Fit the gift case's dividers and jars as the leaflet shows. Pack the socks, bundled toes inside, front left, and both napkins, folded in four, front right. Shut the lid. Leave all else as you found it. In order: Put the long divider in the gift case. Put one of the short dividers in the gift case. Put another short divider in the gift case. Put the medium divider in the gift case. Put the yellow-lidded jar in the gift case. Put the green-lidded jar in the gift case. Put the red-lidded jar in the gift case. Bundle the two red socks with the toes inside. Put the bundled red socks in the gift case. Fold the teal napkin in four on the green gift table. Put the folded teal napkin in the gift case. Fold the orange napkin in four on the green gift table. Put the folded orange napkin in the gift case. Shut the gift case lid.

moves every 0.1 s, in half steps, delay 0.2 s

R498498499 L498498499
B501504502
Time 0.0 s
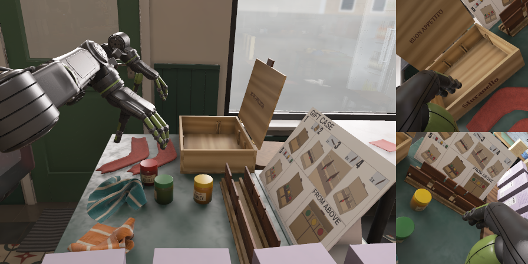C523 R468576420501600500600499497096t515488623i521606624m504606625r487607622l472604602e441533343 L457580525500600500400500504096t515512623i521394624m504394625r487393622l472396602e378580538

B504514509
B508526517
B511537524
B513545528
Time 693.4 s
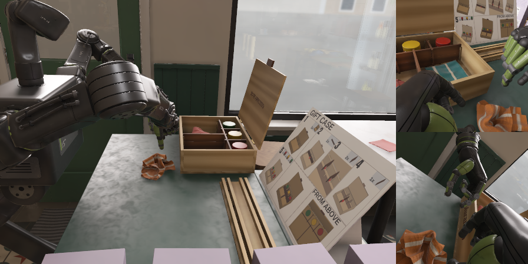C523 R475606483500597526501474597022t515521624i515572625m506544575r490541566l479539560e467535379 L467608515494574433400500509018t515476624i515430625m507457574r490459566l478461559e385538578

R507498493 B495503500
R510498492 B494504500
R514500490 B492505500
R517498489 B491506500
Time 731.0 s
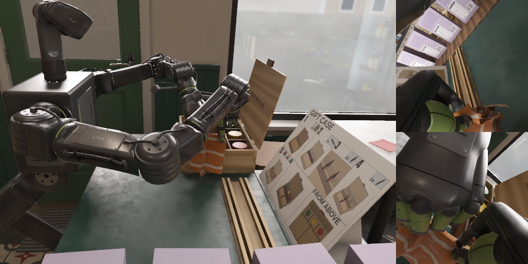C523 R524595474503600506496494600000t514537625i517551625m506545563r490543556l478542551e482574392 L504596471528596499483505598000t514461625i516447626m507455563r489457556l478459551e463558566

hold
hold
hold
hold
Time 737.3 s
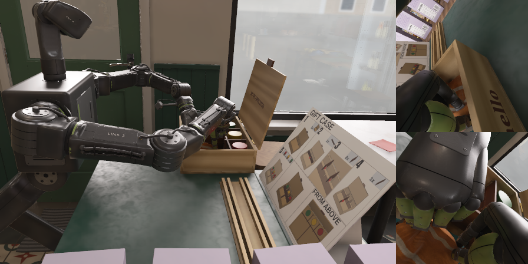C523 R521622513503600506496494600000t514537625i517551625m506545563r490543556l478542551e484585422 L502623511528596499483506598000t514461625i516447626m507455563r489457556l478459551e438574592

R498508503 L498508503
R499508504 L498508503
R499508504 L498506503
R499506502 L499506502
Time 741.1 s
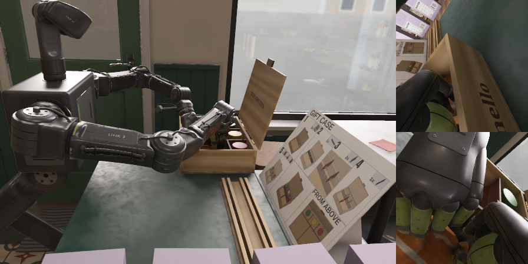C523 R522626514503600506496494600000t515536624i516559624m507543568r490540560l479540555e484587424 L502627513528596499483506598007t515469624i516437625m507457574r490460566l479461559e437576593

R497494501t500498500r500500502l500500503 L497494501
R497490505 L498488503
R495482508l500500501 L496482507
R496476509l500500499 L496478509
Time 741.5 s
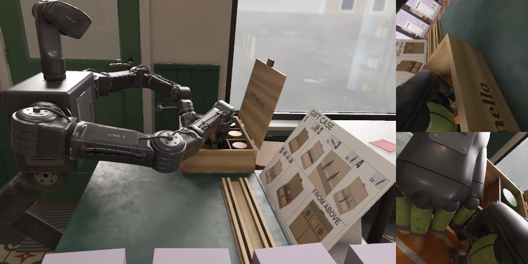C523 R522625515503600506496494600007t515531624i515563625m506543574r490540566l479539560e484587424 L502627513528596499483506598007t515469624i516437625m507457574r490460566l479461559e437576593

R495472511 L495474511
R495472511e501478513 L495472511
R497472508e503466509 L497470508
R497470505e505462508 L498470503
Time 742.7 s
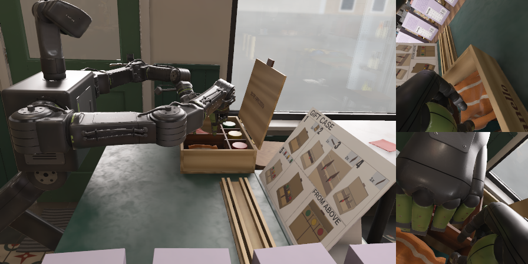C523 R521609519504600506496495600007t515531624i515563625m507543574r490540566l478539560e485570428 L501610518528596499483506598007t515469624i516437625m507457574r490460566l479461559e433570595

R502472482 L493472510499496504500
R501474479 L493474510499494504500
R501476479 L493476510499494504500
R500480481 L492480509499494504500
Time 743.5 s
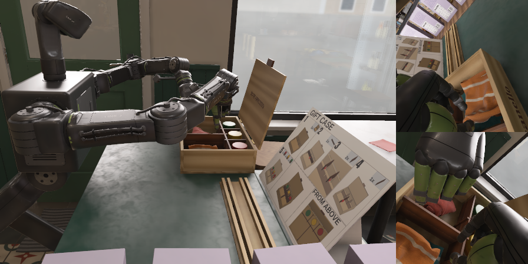C523 R522599512504600506496494600007t515531624i515563625m507543574r490540566l478539560e485566423 L498600523522598500476506597007t515469624i516437625m507457574r490460566l479461559e430567596

R498498496 L499498497
hold
hold
R497494491t500495500i500504500
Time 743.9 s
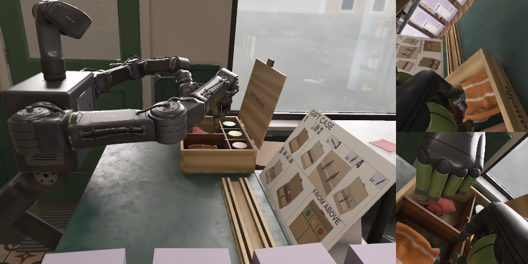C523 R522599512503600506496495600007t515531624i515563625m507543574r490540566l478539560e485566423 L498600523521598500475506597007t515469624i516437625m507457574r490460566l479461559e430567596

R496490481500502500500t500483500i500516500
R495482463501506503500
R494476451501508503500t500490500e500486452
R492472442499508502500e497482443
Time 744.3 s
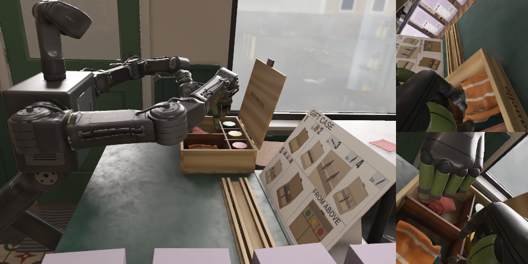C523 R522598510503600505497495600023t515521624i515573625m507543574r490540566l478539560e485565420 L498600523521598500475506597007t515469624i516437625m507457574r490460566l479461559e430567596

R490470439499508502500e495484442
R491470437501508503500e494488443
R492472435501510503500e493490445
R489472436501510503500e488486442
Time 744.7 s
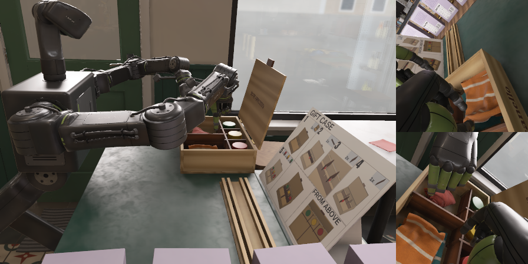C523 R520592497502600505503495600032t515514624i515579625m506543574r490540566l478539560e485562408 L498600523522598500475506597007t515469624i516437625m507457574r490460566l479461559e430567596

R487478436499510502500e487492444
R485482435499512502500e483494441
R483484434499514502500
R479488434499516502500
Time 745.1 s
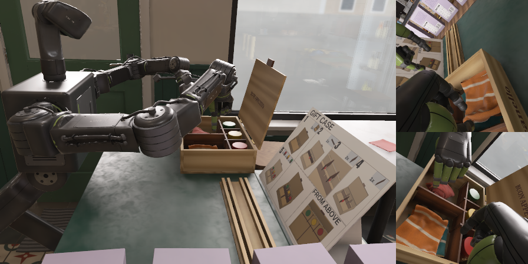C523 R518587483501600505512495599032t515514624i515579625m506543574r490540566l478539560e482560394 L498600523521598500475506597007t515469624i516437625m507457574r490460566l479461559e430567596

R476492434497516501500
R476492434497516501500
R478492435499516502500
R479492434499516502500e463494443
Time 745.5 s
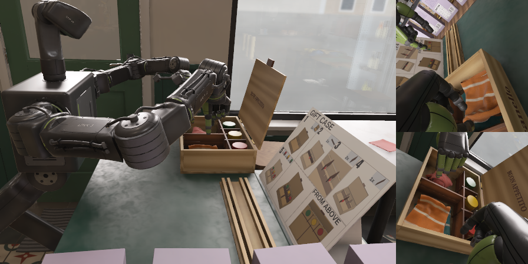C523 R514585469501600504524496597032t515514624i515579625m506543574r490540566l478539560e477559380 L498600523521598500475506597007t515469624i516437625m507457574r490460566l479461559e430567596

R476492434497516501500
R476492434497516501500
R476494434499516502500
R478494435499516502500
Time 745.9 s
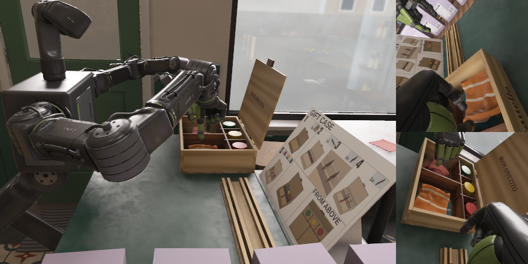C523 R509584454501600503536497593032t515514624i515579625m506543574r490540566l478539560e469558367 L498600523521598500475506597007t515469624i516437625m507457574r490460566l479461559e430567596

R478492435497516501500
R478492435497516501500
R477492437499516502500
R477492440499516502500
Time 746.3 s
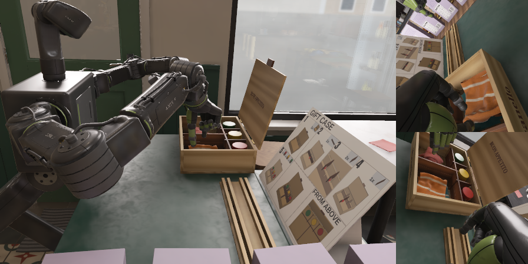C523 R505583440501600501547498588032t515514624i515579625m506543574r490540566l478539560e459559357 L498600523521598500475506597007t515469624i516437625m507457574r490460566l479461559e430567596

R480494446497514501500e458498473
R486494462497510501500
R491496477
R495498490499502502500
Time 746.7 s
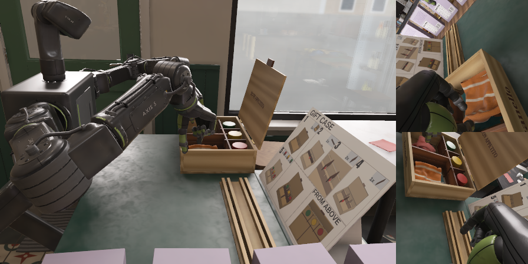C523 R501582428501600501556499583032t515514624i515579625m506543574r490540566l478539560e449560348 L498600523521598500475506597007t515469624i516437625m507457574r490460566l479461559e430567596

hold
hold
hold
hold
hold
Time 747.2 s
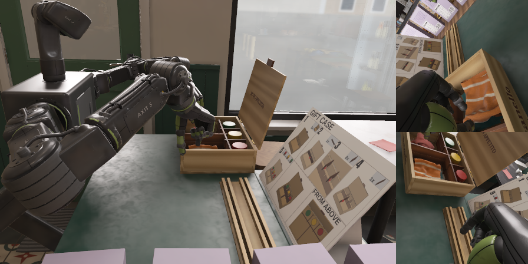C523 R500581425500600500558500581032t515514624i515579625m506543574r490540566l478539560e446560347 L498600523521598500475506597007t515469624i516437625m507457574r490460566l479461559e430568596

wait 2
L502500497502500501500
R497498501 L508500491501502503500
L517502485500504507500
L524506478500504512500
L529510474500504512500
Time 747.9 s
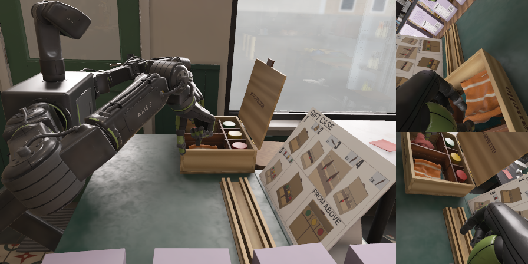C523 R500581425500600500558500581032t515514624i515579625m506543574r490540566l478539560e446560347 L499600522520598500476505597007t515469624i516437625m507457574r490460566l479461559e432567595

L532508473500506512500e550492468
L532508473500506514500
L532508473501506513500
L529516474501506510500
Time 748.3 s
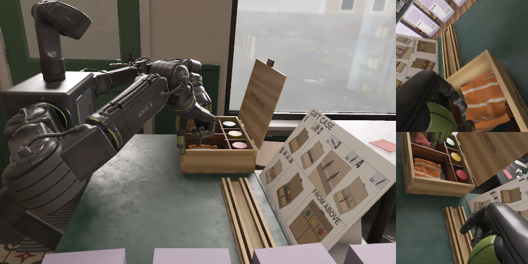C523 R500581425500600500558500581032t515514624i515579625m506543574r490540566l478539560e446560347 L506603517511599499479503598007t515469624i516437625m507457574r490460566l479461559e442567589

L527520477499504509500
L521524483500502507500
L514530485
L509536489
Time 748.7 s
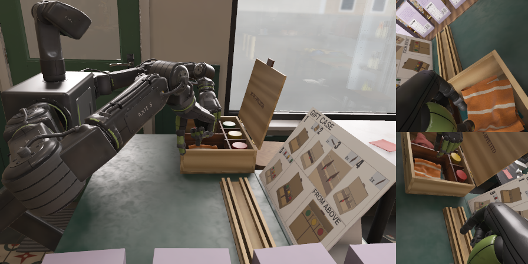C523 R500581425500600500558500581032t515514624i515579625m506543574r490540566l478539560e446560347 L512606511502600499483501599007t515469624i516437625m507457574r490460566l479461559e452568582

L507540493
L505542496
R499498502 L504542498
L501542498e501514498
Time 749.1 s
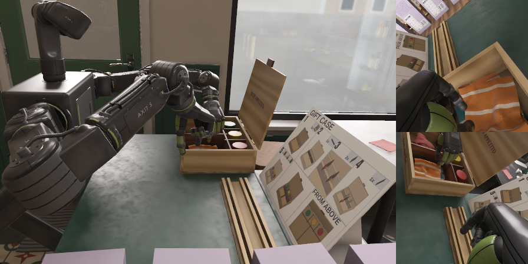C523 R500581425500600500558500581032t515514624i515579625m506543574r490540566l478539560e446560347 L515614508500600499483501599007t515469624i516437625m507457574r490460566l479461559e455571579

L498542499
L497538501
L497534501
L499524502
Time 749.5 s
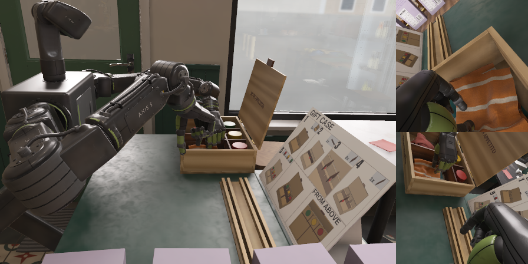C523 R500581425500600500558500581032t515514624i515579625m506543574r490540566l478539560e446560347 L516624507500600499483501599007t515469624i516437625m507457574r490460566l479461559e456575578

L499516502
hold
hold
hold
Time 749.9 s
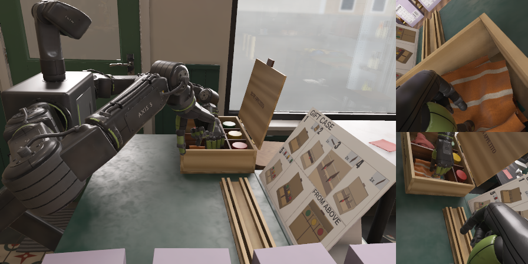C523 R500581425500600500558500581032t515514624i515579625m506543574r490540566l478539560e446560347 L516630508500600499483501599007t515469624i516437625m507457574r490460566l479461559e455578578

hold
hold
L499500502
hold
Lt499501501
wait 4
L499502502
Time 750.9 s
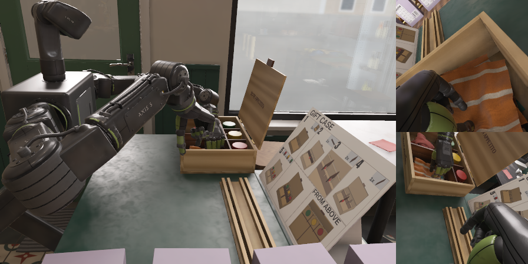C523 R500581425500600500558500581032t515514624i515579625m506543574r490540566l478539560e446560347 L516631508501600499483501599007t515469625i516437625m507457574r490460566l479461559e455578578

Lt500501500
L499502502
L497504501
Lt500501500
hold
L499504502i499499501
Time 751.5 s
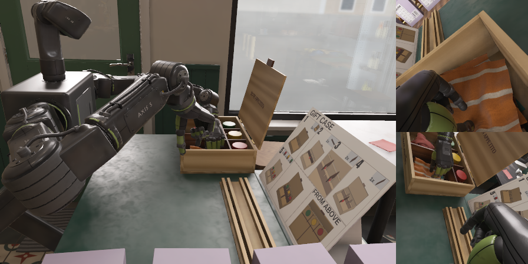C523 R500581425500600500558500581032t515514624i515579625m506543574r490540566l478539560e446560347 L516631508501600499483501599007t515469625i516438625m507457574r490460566l479461559e455579578

hold
hold
Li499499500
Lt501501500
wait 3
Lt500501500
hold
L497506505i499499499
L497504508
L496504509i499499500
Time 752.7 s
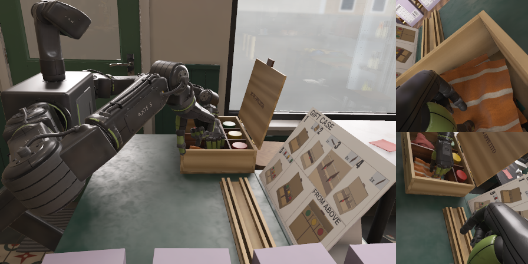C523 R500581425500600500558500581032t515514624i515579625m506543574r490540566l478539560e447560347 L516631508501600499484501599007t515469624i515438626m507457574r490460566l479461559e456579578

L498504511t500499500i500502500
L498506511t500494498i501508498m500500499r500500499l500500499
L497506512t501488497i502514496m500500497r500500497l500500497
L495504511l501500497
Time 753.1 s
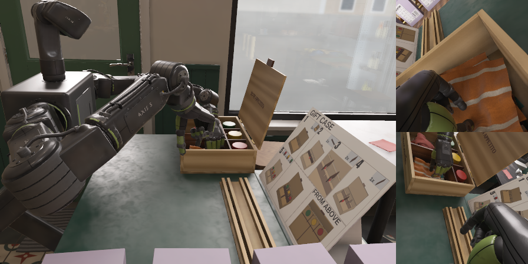C523 R500581425500600500558500581032t515514624i515579625m506543574r490540566l478539560e446560347 L516631509501600499484501599005t515467624i515437625m507457574r490460566l479461559e455579578

L496504509t501494498i501506498m500500497r500500497
L497504508t500499500i500501500m500500497r500500497l501499498
L498504511t500501501i500499501m500500497l500500498
Lt500503501i499498501m500500497r500500497l500500498
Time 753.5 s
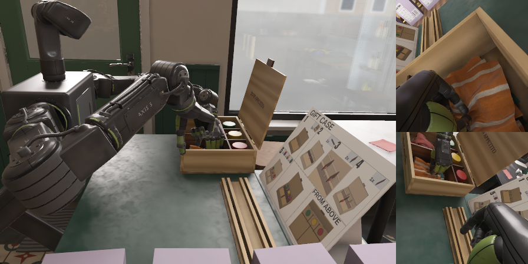C523 R500581425500600500558500581032t515514624i515579625m506543574r490540566l478539560e446560347 L516631511501600499483501599000t515460622i517445623m507456570r490460562l479461556e454579579

Lt500503501m500500497r500499498l500499498
Lt500504501i499498501m500500499r500498499l500499500
Lm499500502r500499501l500500501
Lt500504502i499497501
L498500503t500505502i499496501m500500502r500500502l500500502
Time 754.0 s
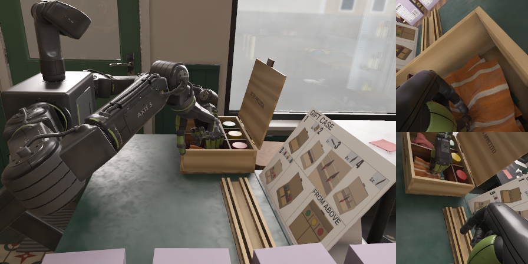C523 R500581425500600500558500581032t515514624i515579625m506543574r490540566l478539560e446560347 L516631511501600499484501599000t515461622i516444624m507456567r490459559l478459554e454579580

L498494503t500508501i499492501m500500502r500500502l500500502
L499482502t500511501i499490501m500499504r500500502
L497466501t500509501i499492501r500500502l500500502
L497456501m500500502r500500502
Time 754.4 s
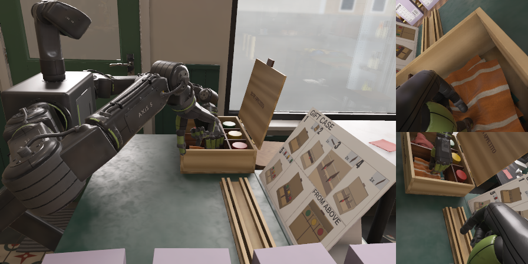C523 R500581425500600500558500581032t515514624i515579625m506543574r490540566l478539560e447560347 L516631512500600499483501599004t515467624i516439625m506456570r490459562l478460556e454579580

L496452502m500500502r500500502l500500502
L497452505499498502500r500500502
L495452508499494502500m500501501
L494454513498490499500r500501501l501501501e490476512
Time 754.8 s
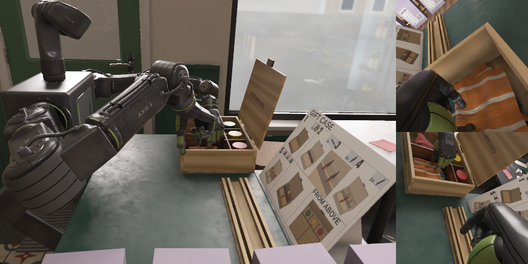C523 R500581425500600500558500581032t515514624i515579625m506543574r490540566l478539560e446560347 L516621512500600499483501599015t515474625i515433626m506456573r490459564l478460558e453576580

L494456517498488499500r500501501e483474515
L492456519498486499500
L490456520497486501500
L491456521497486501500
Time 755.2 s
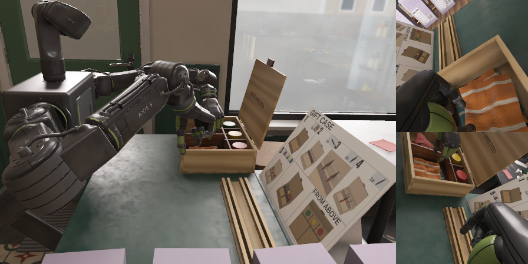C523 R500581425500600500558500581032t515514624i515579625m506543574r490540566l478539560e446560347 L515612515501600498475502597014t515474625i515433626m506457574r490460566l479461560e451571583

L491456521498486499500
L492458519498486499500
L494462517497488501500
L494472513498490499500
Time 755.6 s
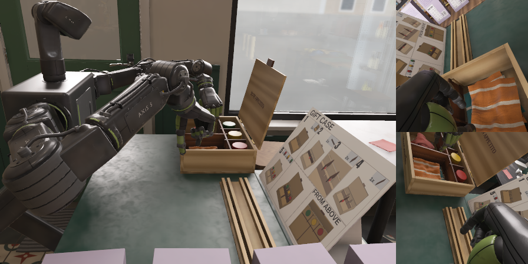C523 R500581425500600500558500581032t515514624i515579625m506543574r490540566l478539560e446560347 L513602520501600496465504594014t515474625i515433626m506457574r490460566l479461560e446567586

L495482508500494500500
L497490505
hold
hold
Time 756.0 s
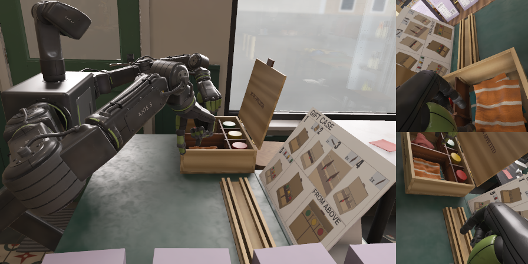C523 R500581425500600500558500581032t515514624i515579625m506543574r490540566l478539560e447560347 L512597522501600496459505591014t515474625i515433626m506457574r490460566l479461560e444566588

L499498497498498499500
L501498496498494499500
L500500493498490499500
L499500490498488499500
L500502488498486499500
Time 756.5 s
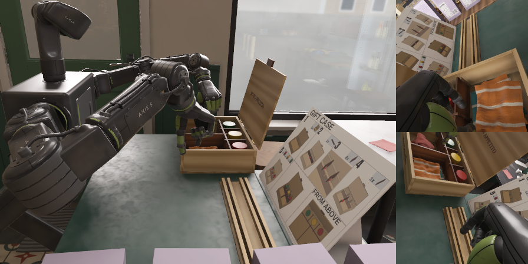C523 R500581425500600500558500581032t515514624i515579625m506543574r490540566l478539560e447560347 L513597522502600495457505590014t515474625i515433626m506457574r490460566l479461560e444565588

L503502488497484498500
L503502488497482498500
L502502487497482498500
L502502487498484496500e497488501
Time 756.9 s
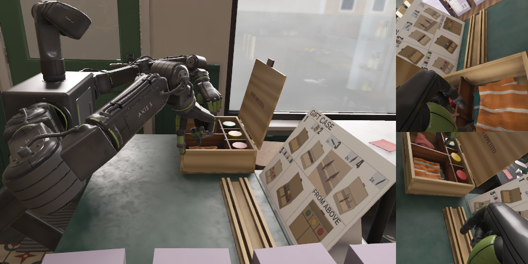C523 R500581425500600500558500581032t515514624i515579625m506543574r490540566l478539560e447560347 L513598519503600494448507585014t515474625i515433626m506457574r490460566l479461560e443565589

L502502487498484496500e497488501
L502502487497484498500
L502502487498484499500
L502500487498482499500
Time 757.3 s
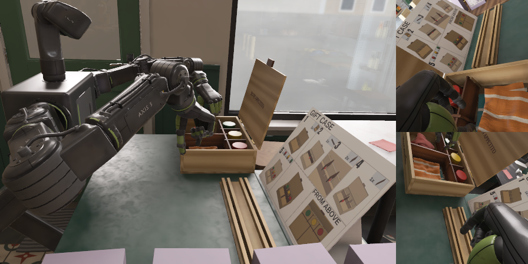C523 R500581425500600500558500581032t515514624i515579625m506543574r490540566l478539560e446560347 L514599516506600492437510577014t515474625i515433626m506457574r490460566l479461560e442564589

L502502487497482498500
L502502487497484498500
L502502487497484498500
L502502487497484498500
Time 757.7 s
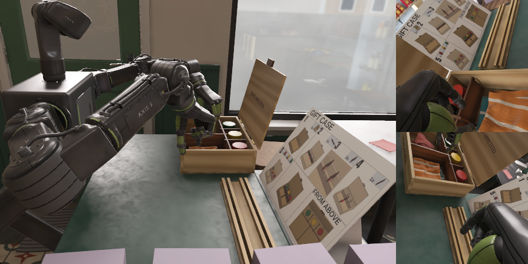C523 R500581425500600500558500581032t515514624i515579625m506543574r490540566l478539560e446560347 L515600513508599491428512568014t515474625i515433626m506457574r490460566l479461560e442563589

L502502487497484498500
L502500487497482498500
L503500488497482498500
L502502487498484499500
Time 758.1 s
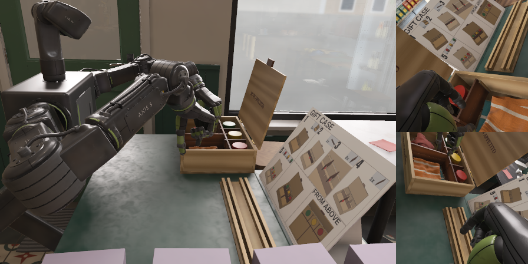C523 R500581425500600500558500581032t515514624i515579625m506543574r490540566l478539560e446560347 L516600510510599490421514560014t515474625i515433626m506457574r490460566l479461560e444563588

L502502487498484499500
L502502487498482496500
L502502487498482496500
L502502487497484498500e512492489
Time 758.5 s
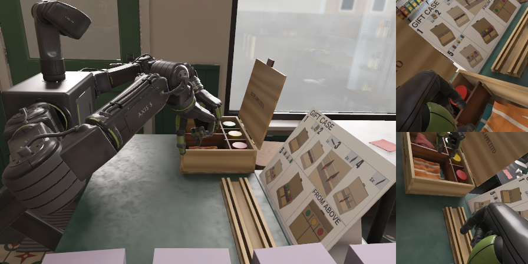C523 R500581425500600500558500581032t515514624i515579625m506543574r490540566l478539560e446560347 L517601507513599489413516547014t515474625i515433626m506457574r490460566l479461560e446562586

L502502487497484498500
L500502488497484498500
L502502487498484499500
L503500488498484499500
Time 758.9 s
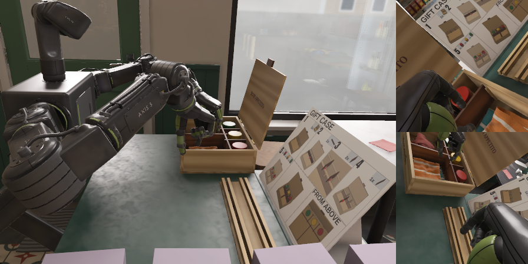C523 R500581425500600500558500581032t515514624i515579625m506543574r490540566l478539560e446560347 L518602504516598489408519535014t515474625i515433626m506457574r490460566l479461560e448561584

L502502487497482498500
L502504487497482498500
L502506487497484498500
L503512488498484496500
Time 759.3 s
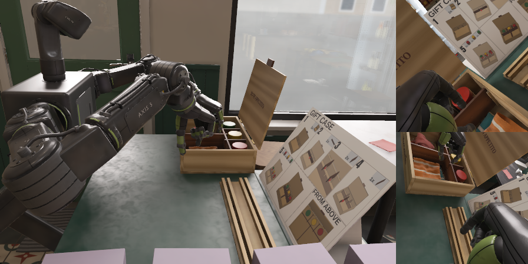C523 R500581425500600500558500581032t515514624i515579625m506543574r490540566l478539560e446560347 L519603501519598490405521522014t515474625i515433626m506457574r490460566l479461560e452562581

L505520489499484497500
L506526487499482497500
L506530487498482496500
L507534490498484496500
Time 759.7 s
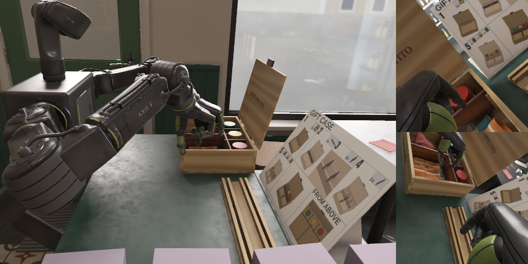C523 R500581425500600500558500581032t515514624i515579625m506543574r490540566l478539560e446560347 L520606498522597490403523510014t515474625i515433626m506457574r490460566l479461560e456563577

L507536490499484497500e521514475
L505536492499488497500
L506540494498492499500
L507544497500496500500
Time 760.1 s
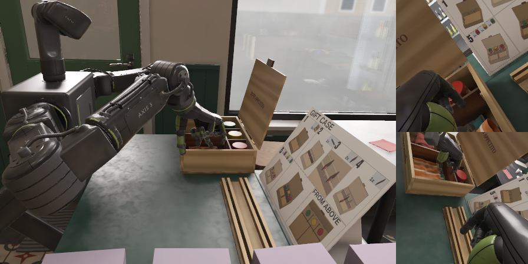C523 R500581425500600500558500581032t515514624i515579625m506543574r490540566l478539560e446560347 L522613496525597492403525499014t515474625i515433626m506457574r490460566l479461560e461567572

L506544499
L502542501
L501538503
L501526503
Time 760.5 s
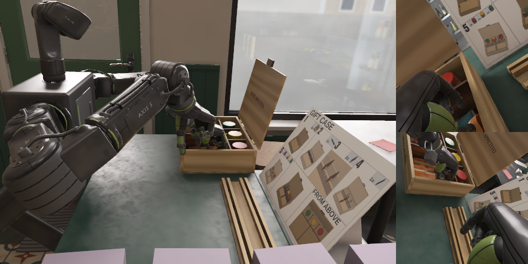C523 R500581425500600500558500581032t515514624i515579625m506543574r490540566l478539560e447560347 L524623494526596493403525493014t515474625i515433626m506457574r490460566l479461560e463573569

L499516502e501502498
L497508501e501500498
Le500502500
hold
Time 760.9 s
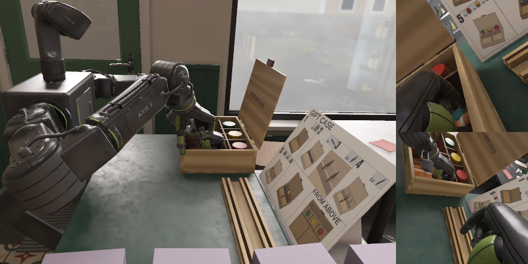C523 R500581425500600500558500581032t515514624i515579625m506543574r490540566l478539560e446560347 L524630494526596493403525493014t515473624i515433626m506457574r490460566l479461560e463576569

hold
hold
L496504502t501496500i501506500
L494504501
